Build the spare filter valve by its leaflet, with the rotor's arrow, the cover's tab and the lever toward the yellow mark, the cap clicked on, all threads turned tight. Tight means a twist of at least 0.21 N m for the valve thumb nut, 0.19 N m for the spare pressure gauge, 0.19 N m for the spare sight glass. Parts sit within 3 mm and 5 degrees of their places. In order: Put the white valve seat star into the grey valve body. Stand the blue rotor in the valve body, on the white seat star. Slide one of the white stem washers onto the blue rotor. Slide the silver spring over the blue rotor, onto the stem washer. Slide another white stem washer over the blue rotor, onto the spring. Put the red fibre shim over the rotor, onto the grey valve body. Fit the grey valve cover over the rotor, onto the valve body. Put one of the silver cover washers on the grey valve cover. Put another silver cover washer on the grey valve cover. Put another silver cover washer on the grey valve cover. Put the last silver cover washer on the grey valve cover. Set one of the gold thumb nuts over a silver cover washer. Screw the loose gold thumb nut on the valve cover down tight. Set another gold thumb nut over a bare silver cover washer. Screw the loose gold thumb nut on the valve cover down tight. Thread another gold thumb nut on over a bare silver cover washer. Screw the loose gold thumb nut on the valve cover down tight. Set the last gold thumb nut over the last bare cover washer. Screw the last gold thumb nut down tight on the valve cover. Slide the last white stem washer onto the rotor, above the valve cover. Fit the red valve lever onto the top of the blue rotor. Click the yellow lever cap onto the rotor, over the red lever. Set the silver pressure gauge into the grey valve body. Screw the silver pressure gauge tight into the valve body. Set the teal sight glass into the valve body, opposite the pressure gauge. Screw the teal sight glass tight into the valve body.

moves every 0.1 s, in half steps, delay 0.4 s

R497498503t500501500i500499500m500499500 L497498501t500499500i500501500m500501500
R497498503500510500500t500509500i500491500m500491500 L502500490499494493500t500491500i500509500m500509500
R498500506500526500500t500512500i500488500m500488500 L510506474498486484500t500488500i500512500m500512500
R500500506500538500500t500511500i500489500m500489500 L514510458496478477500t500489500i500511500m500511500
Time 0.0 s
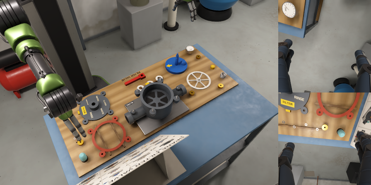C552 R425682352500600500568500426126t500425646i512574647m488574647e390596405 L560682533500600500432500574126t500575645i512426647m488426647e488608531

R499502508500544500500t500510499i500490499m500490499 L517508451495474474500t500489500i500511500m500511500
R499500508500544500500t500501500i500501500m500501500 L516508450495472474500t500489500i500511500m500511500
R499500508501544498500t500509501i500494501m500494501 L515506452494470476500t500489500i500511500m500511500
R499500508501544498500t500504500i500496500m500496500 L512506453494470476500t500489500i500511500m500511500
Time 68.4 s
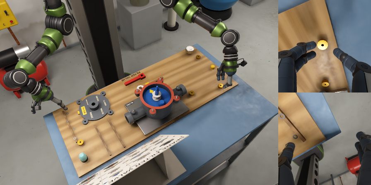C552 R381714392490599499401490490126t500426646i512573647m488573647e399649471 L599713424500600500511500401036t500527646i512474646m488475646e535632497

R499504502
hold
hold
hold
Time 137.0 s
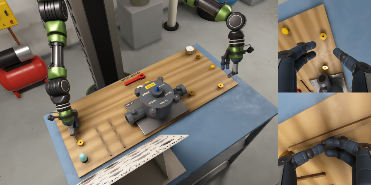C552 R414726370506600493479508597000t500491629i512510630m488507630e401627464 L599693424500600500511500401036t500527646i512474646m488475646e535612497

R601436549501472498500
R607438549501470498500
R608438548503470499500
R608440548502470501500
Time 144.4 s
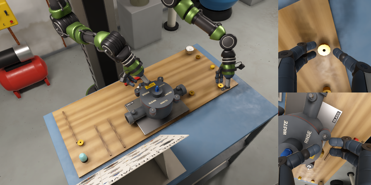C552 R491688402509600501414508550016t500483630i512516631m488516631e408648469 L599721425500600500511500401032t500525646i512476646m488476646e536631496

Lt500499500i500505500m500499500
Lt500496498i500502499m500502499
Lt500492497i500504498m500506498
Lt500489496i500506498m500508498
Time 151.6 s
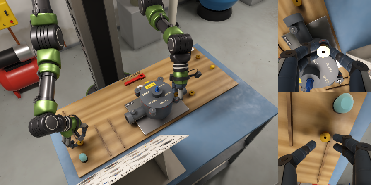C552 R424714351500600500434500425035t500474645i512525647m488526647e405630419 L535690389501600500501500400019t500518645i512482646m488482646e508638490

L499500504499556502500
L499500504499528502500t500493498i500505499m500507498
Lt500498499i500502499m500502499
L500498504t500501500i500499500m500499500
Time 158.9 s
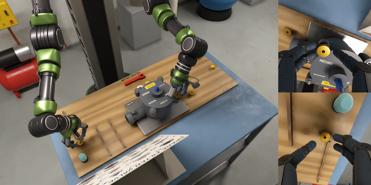C552 R424714351500600500434500425035t500474645i512525647m488526647e405630420 L534690389500600500431500428034t500527645i512475646m488475646e514633483

L524498557
L546500536
L559500509t500495499
L549498474
L526498450t500498500
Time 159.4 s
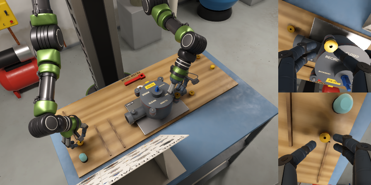C552 R424714350500600500434500425035t500474645i512525647m488526647e405630420 L535690395500600499431500428037t500529646i512475646m488475646e513637489

L497500443
L476498447t500503501
L454498471t500505502
L441498498t500507502
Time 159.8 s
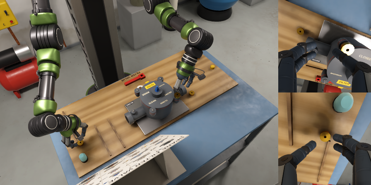C552 R424714351500600500434500425035t500474645i512525647m488526647e405630419 L543690399500600499431500428032t500524645i512475646m488475646e516636489

L451500530t500505501
L477498551
L505500558t500500499
L526500553
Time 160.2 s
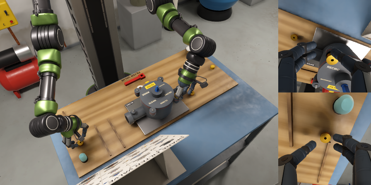C552 R424714350500600500434500425035t500474645i512525647m488526647e405630420 L541690389500600500431500428031t500523645i512475646m488475646e517631482

L546500531t500497499
L558500506t500496499
L549498474t500496500
L531498450
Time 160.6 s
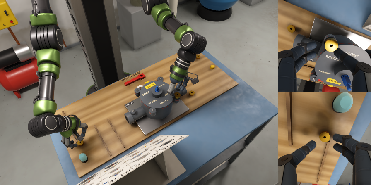C552 R424714351500600500434500425035t500474645i512525647m488526647e405630420 L534690396500600499431500428037t500529646i512475646m488475646e513637489

L501500438t500502501
L476498443
L451498467t500505501
L439496495
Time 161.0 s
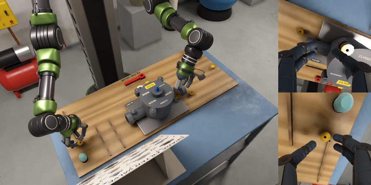C552 R424714351500600500434500425035t500474645i512525647m488526647e405630419 L543690399500600500431500428031t500523644i512475646m488475646e516636489

L453498509
hold
L496498505
hold
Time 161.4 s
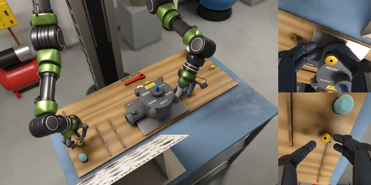C552 R424714350500600500434500425035t500474645i512525647m488526647e405630420 L540690388500600500431500428033t500525645i512475646m488475646e517631481

hold
hold
hold
hold
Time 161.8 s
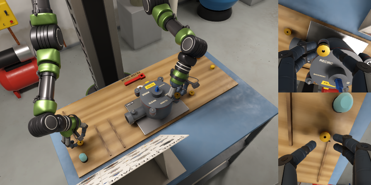C552 R424714351500600500434500425035t500474645i512525647m488526647e405630420 L534690389500600500431500428034t500526645i512475646m488475646e514633483

L500500504
hold
hold
hold
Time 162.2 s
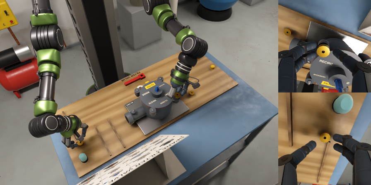C552 R424714350500600500434500425035t500474645i512525647m488526647e405630420 L534690389500600500431500428034t500526645i512475646m488475646e514633483

hold
L501496529
L503496551
L514498562
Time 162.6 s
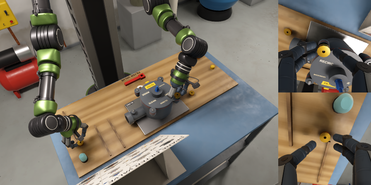C552 R424714350500600500434500425035t500474645i512525647m488526647e405630420 L534690389500600500431500428034t500526645i512475646m488475646e514633483

L525500555
L545500533t500496499
L557500508
L551498475t500495499
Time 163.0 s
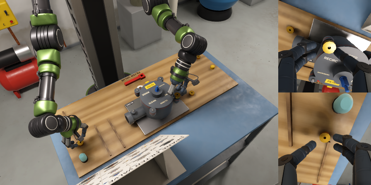C552 R424714350500600500434500425035t500474645i512525647m488526647e405630420 L535690394500600499431500428036t500529646i512475646m488475646e514635487

L531498450
L500500440
L475498445t500503501
L451496472t500503501
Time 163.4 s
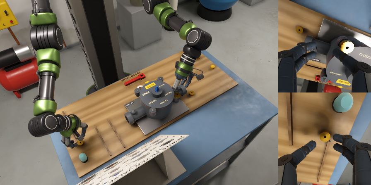C552 R424714351500600500434500425035t500474645i512525647m488526647e405630419 L540690400500600500431500428034t500526645i512475646m488475646e515637491

L441496498
L454498512
L479498509
hold
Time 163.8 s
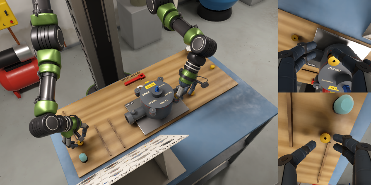C552 R424714350500600500434500425035t500474645i512525647m488526647e405630419 L542691389500600500431500428032t500524645i512475646m488475646e518631482

hold
hold
hold
hold
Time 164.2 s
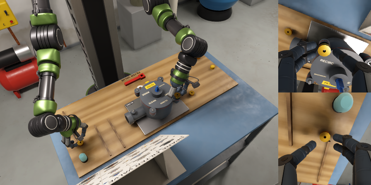C552 R424714351500600500434500425035t500474645i512525647m488526647e405630420 L534690390501600500431500428034t500526646i512475646m488475646e514633483

L500498528
L502498548
L512498561
L525498555
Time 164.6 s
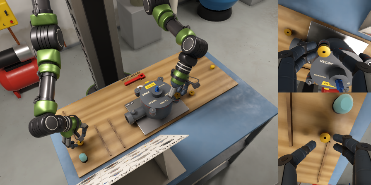C552 R424714350500600500434500425035t500474645i512525647m488526647e405630419 L535690389500600500431500428034t500526646i512475646m488475646e514633483

L544500535t500496499
L557500508t500495499
L551498475t500495499
L533498451
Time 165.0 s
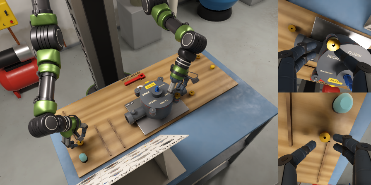C552 R424714350500600500434500425035t500474645i512525647m488526647e405630420 L535690397500600499431500428038t500530646i512475646m488475646e513637489

L500500440t500501500
L475498445
L450496469t500504501
L441496498
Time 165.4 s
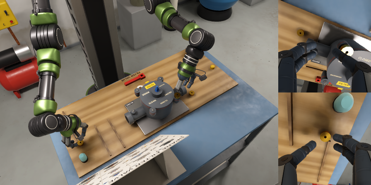C552 R424714351500600500434500425035t500474645i512525647m488526647e405630419 L543690397500600500431500428031t500523645i512475646m488475646e516636489

L454498512
L479498509
hold
hold
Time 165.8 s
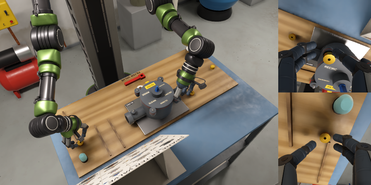C552 R424714350500600500434500425035t500474645i512525647m488526647e405630420 L539690388500600500431500428033t500525645i512475646m488475646e517631481

hold
hold
hold
L499498530
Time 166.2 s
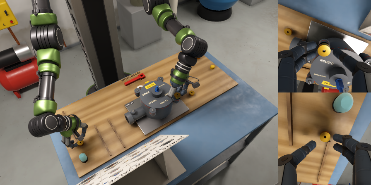C552 R424714351500600500434500425035t500474645i512525647m488526647e405630420 L534690390500600500431500428034t500526646i512475646m488475646e514633483

L501498552
L511500563
L527498556
L547500534t500497499
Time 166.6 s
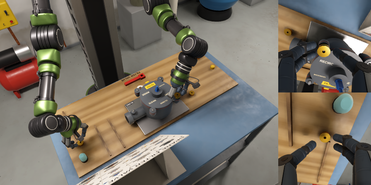C552 R424714350500600500434500425035t500474645i512525647m488526647e405630420 L534690390500600500431500428034t500526646i512475646m488475646e514633483

L561500509
L549500474
L526498450
L496498440
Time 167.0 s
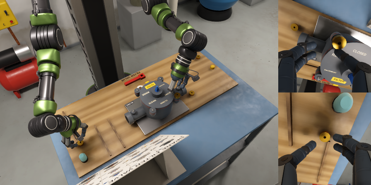C552 R424714351500600500434500425035t500474645i512525647m488526647e405630420 L537690399500600499431500428036t500528646i512475646m488475646e513638491

L472498446t500503501
L449498471
L439496497
L453496509
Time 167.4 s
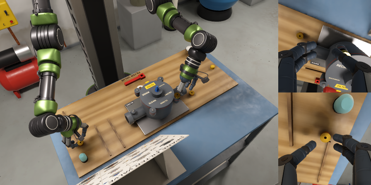C552 R424714350500600500434500425035t500474645i512525647m488526647e405630419 L545690394500600500431500428031t500523644i512475646m488475646e518634487

hold
hold
hold
hold
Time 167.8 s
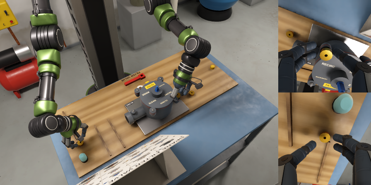C552 R424714350500600500434500425035t500474645i512525647m488526647e405630420 L536690389500600500431500428034t500526645i512475646m488475646e516632482

hold
L500498528
L501500550
L511500563
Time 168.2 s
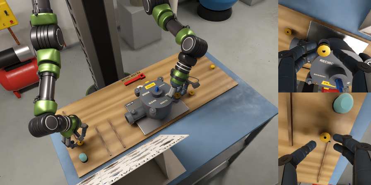C552 R424714350500600500434500425035t500474645i512525647m488526647e405630419 L534690389500600500431500428034t500526645i512475646m488475646e514633483

L526500558t500499500
L548500536
L561500509t500496499
L549498474t500497499
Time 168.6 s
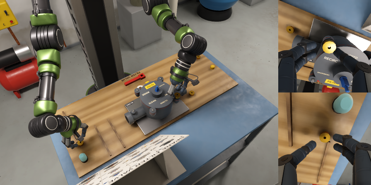C552 R424714350500600500434500425035t500474645i512525647m488526647e405630420 L534690394500600499431500428037t500529646i512475646m488475646e514635487

L527498448t500499500
L497498438t500501500
L472498446t500502501
L449498471t500504501
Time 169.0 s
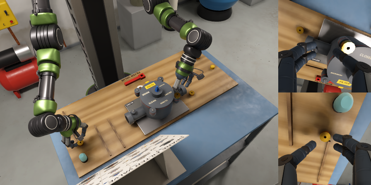C552 R424714351500600500434500425035t500474645i512525647m488526647e405630419 L542690400500600499431500428034t500526645i512475646m488475646e515637491

L441496498
L455496510
hold
hold
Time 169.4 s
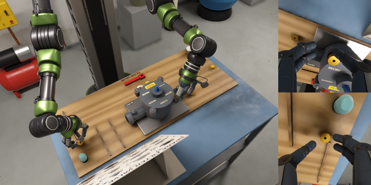C552 R424714350500600500434500425035t500474645i512525647m488526647e405630419 L542691389500600500431500428033t500525645i512475646m488475646e518631482

hold
L500500500
hold
L499498504
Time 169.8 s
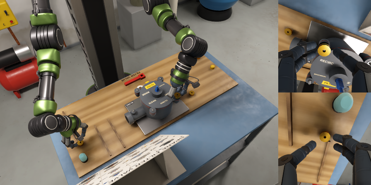C552 R424714351500600500434500425035t500474645i512525647m488526647e405630420 L534690390500600500431500428034t500526646i512475646m488475646e514633483

hold
hold
hold
hold
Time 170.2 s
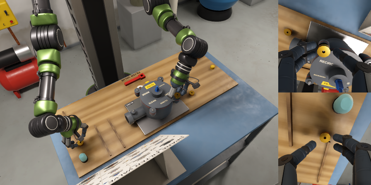C552 R424714350500600500434500425035t500474645i512525647m488526647e405630419 L534690389500600500431500428034t500526646i512475646m488475646e514633483

hold
hold
hold
hold
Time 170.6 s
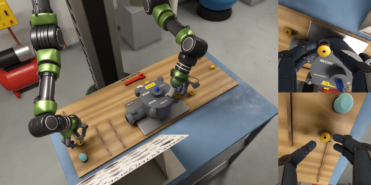C552 R424714351500600500434500425035t500474645i512525647m488526647e405630420 L534690390500600500431500428034t500526646i512475646m488475646e514633483

hold
L501498503500468500500t500498500
L502498501500436500500t500494498i500504499m500503499
L501500503500414500500t500498499i500501500m500501500
